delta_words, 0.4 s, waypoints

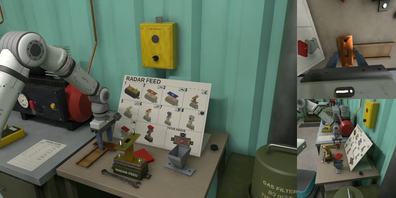R -220 584 961, 0 100 1, -46 1 -89, 54. Camera 612, -2 38 93, 100 5 0

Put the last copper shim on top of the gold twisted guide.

R down 6 tipaway 0 close 22
